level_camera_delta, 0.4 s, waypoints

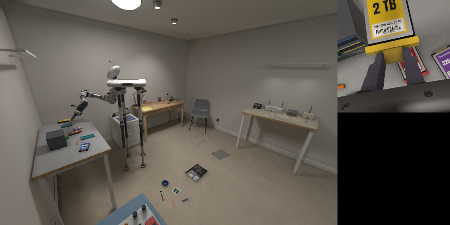R -1119 585 1384, -56 75 -35, -53 0 85, 27. Base. Camera 784, 1 33 94, 100 -2 0

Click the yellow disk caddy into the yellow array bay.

R597560484500489501473 B500500500
